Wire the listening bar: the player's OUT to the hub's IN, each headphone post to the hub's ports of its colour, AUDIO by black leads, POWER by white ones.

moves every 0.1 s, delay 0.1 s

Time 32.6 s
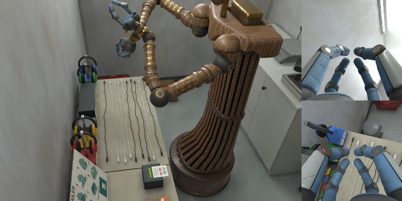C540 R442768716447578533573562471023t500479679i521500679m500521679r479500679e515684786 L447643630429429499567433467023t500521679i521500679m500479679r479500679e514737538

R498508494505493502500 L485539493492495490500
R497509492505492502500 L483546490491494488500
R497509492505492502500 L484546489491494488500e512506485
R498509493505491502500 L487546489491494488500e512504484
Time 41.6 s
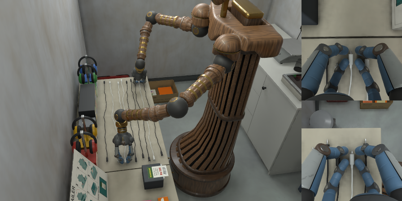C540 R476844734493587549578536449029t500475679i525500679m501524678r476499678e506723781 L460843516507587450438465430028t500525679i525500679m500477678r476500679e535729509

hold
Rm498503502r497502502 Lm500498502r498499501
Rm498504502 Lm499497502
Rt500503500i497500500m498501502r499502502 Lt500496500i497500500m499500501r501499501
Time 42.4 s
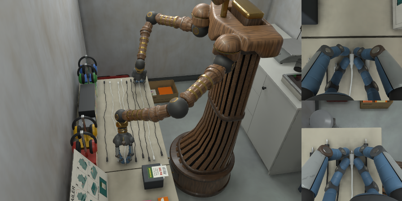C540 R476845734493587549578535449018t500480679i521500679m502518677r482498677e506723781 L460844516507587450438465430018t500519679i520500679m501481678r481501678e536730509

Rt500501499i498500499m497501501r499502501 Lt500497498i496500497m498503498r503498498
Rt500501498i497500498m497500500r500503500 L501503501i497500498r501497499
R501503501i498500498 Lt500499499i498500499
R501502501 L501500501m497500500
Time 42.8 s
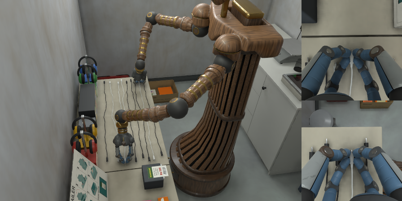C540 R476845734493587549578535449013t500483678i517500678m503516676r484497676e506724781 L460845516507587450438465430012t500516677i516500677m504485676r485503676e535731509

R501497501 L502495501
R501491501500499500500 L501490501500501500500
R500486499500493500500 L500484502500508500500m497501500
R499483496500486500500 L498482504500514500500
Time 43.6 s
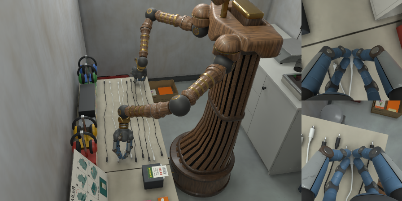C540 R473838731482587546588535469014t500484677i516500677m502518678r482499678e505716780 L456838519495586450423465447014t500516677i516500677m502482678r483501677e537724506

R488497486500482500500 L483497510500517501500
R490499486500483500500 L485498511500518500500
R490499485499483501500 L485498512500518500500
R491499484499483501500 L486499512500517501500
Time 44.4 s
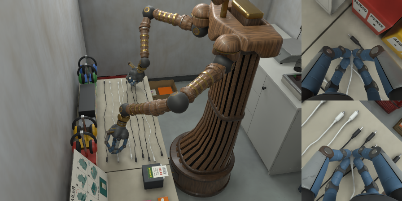C540 R462838715460587530591535522014t500484677i516500677m502518678r482499678e500709773 L441838530469587461406465497014t500516677i516500677m502482678r483501677e535720507

R495502483499483501500e502510503 L489502516500517501500
R494502484500483500500 L489502514501517500500
R491504486500482500500 L487503511501518500500
R488504489499482500500e504504505 L485504507500518501500
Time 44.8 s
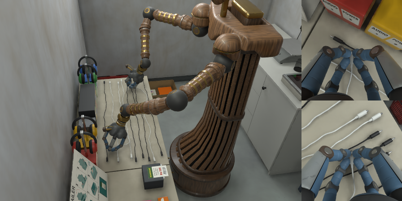C540 R459839708454587520584535542014t500484677i516500677m502518678r482499678e500711774 L436839536461586469408465519014t500516677i516500677m502482678r482501677e534718509

R486503496499483500500e511509516 L484503499500517501500
R485503503499484500500e514510520 L485503494501516500500
R488503504499490501500e511511515 L490502494501510500500
R494505502e506514508 L496504497e499505502
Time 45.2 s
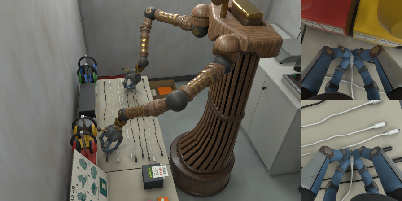C540 R451841706451587506569535563014t500484677i516500677m502518678r482499678e504713779 L427841536454587481417465544014t500516677i516500677m502482678r482501677e534717508

Re502511502 L499503499
R500500500500500500500
hold
R501499501
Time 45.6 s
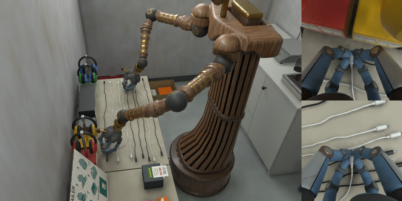C540 R450843706450587505568535564014t500484677i516500677m502518678r482499678e506717781 L427842536453587482418465544014t500516677i516500677m502482678r482501677e534719509

hold
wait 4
L501498501
hold
hold
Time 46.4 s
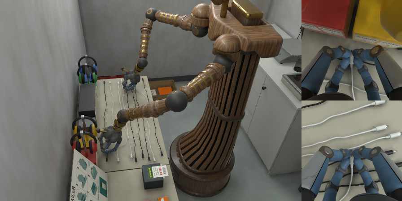C540 R450843706450587505568535564014t500484677i516500677m502518678r482499678e506716781 L427842536453587482418465544014t500516677i516500677m502482678r482501677e534719509

R500500500 L501500499
R499500501t500497501i503500501m498501500r499501500 L500501499t500503501i503500501m498500500r499499500
Rt500493501i507500501m498506500r495501500 L500500499t500507502i508500502m498495501r495499501
Rt500491502i510500502m498508501r492501501 Lt500510502i510500502m499492501r492499501
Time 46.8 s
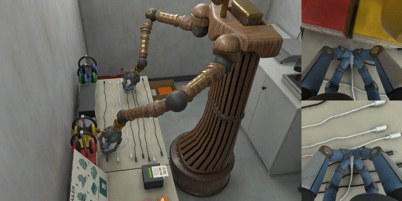C540 R450843706450587505568535564015t500483677i516500677m502518678r482499678e506717781 L426842536453587482417465544015t500516677i516500677m501482678r482501678e534719509

R501497500500500502500t500493501m499507501r492501501 L501496500499500502500t500508501i509500501m499492501r492499501
R502495500500500504500i505500501r495501501 L503495500498501503500r495499501
R511495499501499508500 L512495502497501507500
R520496498501499512500 L520496505496501511500
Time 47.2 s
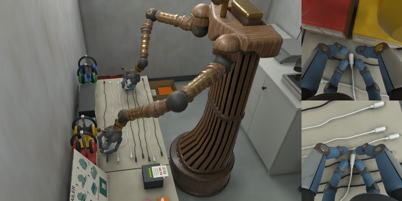C540 R450841706447585505567538564033t500474679i526500679m500526679r474500679e506717782 L427841536450585481419463546033t500526679i526500679m500474679r474500679e535719508

R519498497501498515500 L519499506495502514500
R513500498501498514500 L512501504495502514500
R506502499501499509500 L506502502497501509500
L502501501
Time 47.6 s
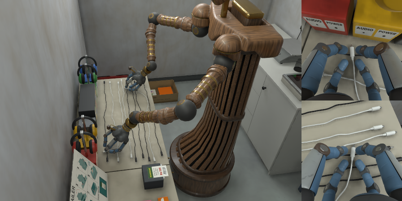C540 R456841705432573505557548567033t500474679i526500679m500526679r473500679e510727785 L433840537435573477428452550034t500527679i527500679m500473679r474500679e544727501

hold
hold
R498501500500507500500t500503500i497500500m500497500r503500500 L496501501500496500500t500497500i498500501m500504500r503500500
R494504501499513501500t500505500i495500500m500495500r505500500 L493503501500493500500t500495500i496500501m500506500r506500500
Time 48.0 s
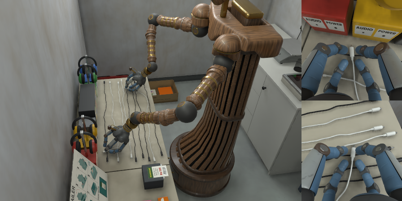C540 R456841705431572506557549566033t500474679i526500679m500526679r473500679e510729785 L432841537434572476428451550034t500527679i527500679m500473679r474500679e546729500

R496506500500510500500t500505500i494500500 L495507502t500495500i495500500
R500506500t500505500i494500500m500495500r505500500 L499508501500498500500t500494499i494500499m500506499r506500499
R502504500t500505500i494500500m500495500r505500500 L502505502t500495499i493500499m500506499r506500499
R503503500t500505500i494500500m499496501r504500501 L503503501t500495500m499505500r505500500
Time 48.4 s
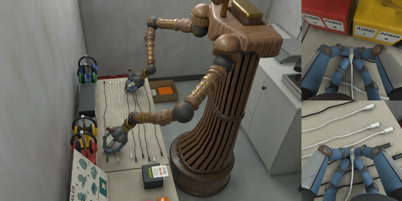C540 R454844705432572514564549559020t500480679i520500679m501520679r480499678e509735782 L430844538436572473425451545019t500520679i522500679m501481679r481500678e542733503

R503503500t500505500i494500500m499496501r504501501 L503503501t500496501i495500500m499504501
R502503500t500505500i494500499m499495500r504501500 L502503501t500496501i495500500m499499501r501499501
R502503500t500501500i497500499m498499500r501502500 L502503501t500495500i495500500r498498500
Rt500504498i493500496m498494497r505502497 Lt500498499i498500499m498502500r501498500
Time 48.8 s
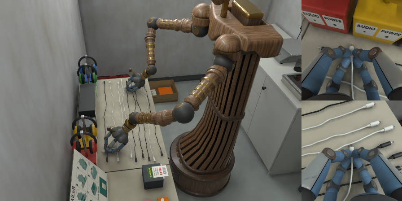C540 R455844705432572514564549559009t500486679i514500680m502515679r485498679e509736782 L431844538436572473426451545010t500515679i516500679m502486679r485502678e543734504

Rt500508496i488500494m497489495r510502495 L502501500t500496497i495500496m497506497r505498497
R501500500t500511494i484500491m497485492r515502492 L502500500t500494495i491500493m497511494r510498495
R501494500 L501495500t500490494i486500492m497515491r514498492
R501487499500499500500e501493504 L501487501500502500500t500493496i491499495m497512494r512498494
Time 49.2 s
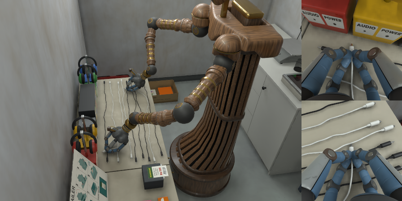C540 R455844705432572514564549559002t500490677i509500677m503512678r487497678e509736782 L431845538436572473425451545005t500512677i511501676m503487678r487502677e543734503

R500479495500492500500m497487492 L501477506500507500500t500496498i495500498m497510495r508497496
R500475491500486501500 L502473510500512500500
R501482494500490501500 L502481507500509500500i494500497r509497495
Rt500506496i489500494m497487492r512503493
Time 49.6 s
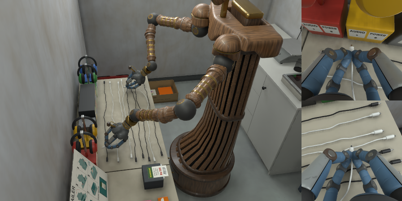C540 R455837703431572507557549566003t500490677i509500677m503512678r488497678e509728784 L431837541434572479430451552004t500511677i510500676m503487678r487503678e544726501

R500499500t500506497i491500495m498488493r511503494 L500500501501501500500t500496498i495500498m497510495r508497496
Rt500507496i489500494m498487492r513503493 Lt500498499i498500499m497507497r505498498
Rt500499500i500500501m498498499r502503499
Rt500503498i494500497m498492496r508502496 Lt500497499i497500499m497508496r507497497
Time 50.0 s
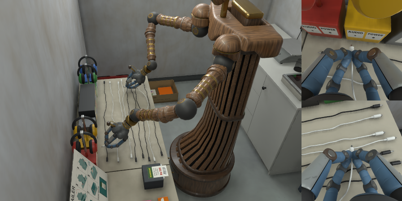C540 R455835702430572505555549567005t500489678i509500677m502513679r487498678e509726785 L431836541433572482432451554005t500511677i510500676m503487679r487503678e545724500

Rt500507496i489500493m498486492r513502492 Lt500498499i498500499m497507496r506497497
Rt500509495i487499491m498484491r515502491
Ri487499492 Lt500497499i497500499
R500498499i488499493
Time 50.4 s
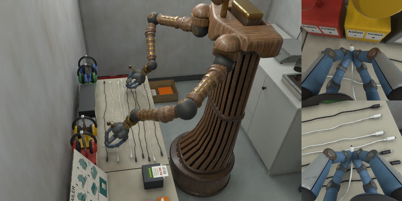C540 R455835702430572505555549567003t500489677i509501677m502512678r487497678e509726785 L431835541433572482432451554005t500511678i511500677m503487679r487502678e545724500

R496488485500498501500t500506496i490500494m498488493r512503493 L501499500
R492477469500497502500t500507496i488500493m498486492r514503492
R490471461500497502500t500508496 Lt500497498i496501497m497508496r507498496
R489471459500498502500 Lt500496497i494501496m497510495r509498495
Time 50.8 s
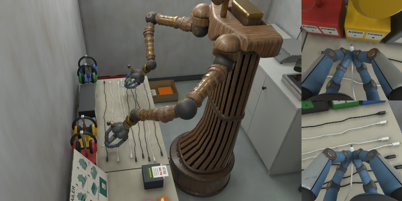C540 R452829693429570502552550569004t500489677i509500677m502513678r487497678e506724781 L431835541433572481432451554004t500511678i511499677m503487679r487502678e545724500

R489473458500498503500 Lt500495497i492501496m497512494r510498495
R489476458499497503500m498485491
R489479457499497503500t500508495
R490483455500497503500
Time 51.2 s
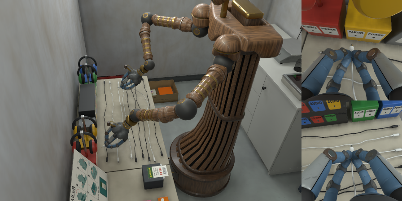C540 R446818675427568499548553570004t500489678i509500677m502513679r487498678e497720768 L431836541433572482432451554004t500511678i511500677m503487679r488503678e545724500

R490488453500497503500
R490493452500497502500r515502492
R490500452499497502500
R490505453499497503500
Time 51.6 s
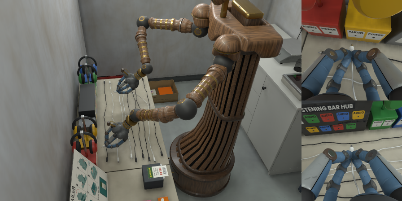C540 R441814653425566497543554573004t500489678i509500677m502513679r487498678e489721752 L431836541433572482432451554004t500511678i511500677m502487679r488503678e545724500

R490509454500497503500
R489513455500497503500
R488516456499497503500
R488520458499496503500
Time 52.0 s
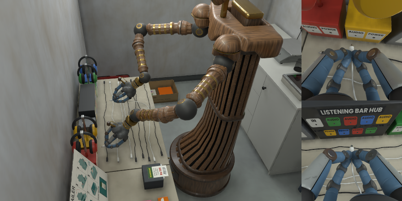C540 R435819633422563494538555574004t500489678i509500677m502513679r487498679e484727733 L431836541433572482432451554004t500511678i511500677m502487679r488503678e545724500

R484522462499496503500
R480525466499497503500 Li493500496
R473527473499497502500
R469526480 Lm498511494
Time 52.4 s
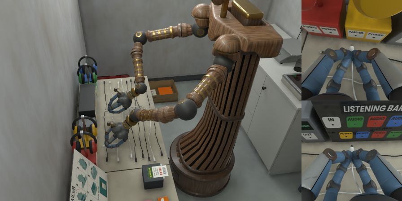C540 R427829615420560490533557575004t500489678i509500677m502513679r487498679e483736716 L431836541433572482432451554004t500511678i511500677m502487679r488503678e545724500

R479517491500498501500
R493506499 Lt500497499i497500498m498507496r506497497
hold
hold
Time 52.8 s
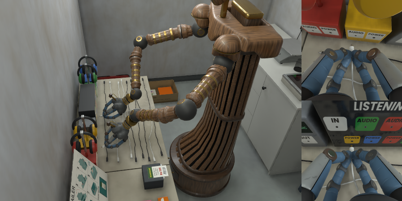C540 R419835611420559489531557576004t500489678i509500677m502513679r487498679e484741709 L431836541433572482432451554005t500511678i511500678m502487679r487503679e545724500

hold
hold
Lr505498497
R500499502 Lt500498499i497500499m498507497
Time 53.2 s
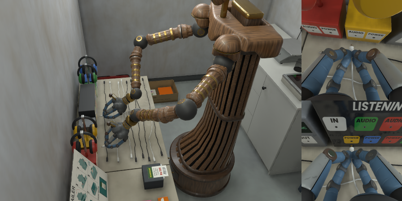C540 R419835611420559488531557576004t500489678i509500677m502513679r487498679e484741710 L431835541433572482432451554005t500511678i512500678m502487679r487502679e545724500

R500499502
hold
Lr505498498
hold
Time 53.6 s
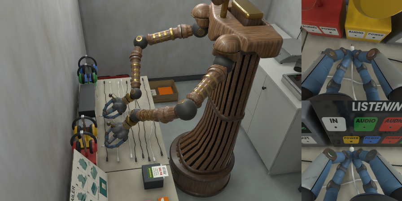C540 R419835612420559488531557576004t500489678i509500677m502513679r487498679e484741710 L431836541433572482432451554005t500511679i512500678m502486680r486502679e545724500

R500500500
R497501500 Lt500500501i500500501m498502499r502498500
R494501500 Lm497503499r503497500
R492501499 Lm497503498r503497499
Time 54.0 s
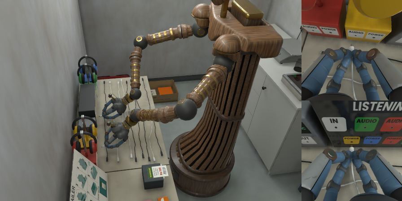C540 R418836611420559488531557576004t500489678i509500677m502513679r487498679e484741709 L431836541433572482432451554006t500512679i512500678m502486680r486502680e545724500

R493502499 Lt500500499m497504498r505497498
R495503500 Lm497505497r505497497
R497503501 Lr505497497
R499501501 Lm496506497r506497497
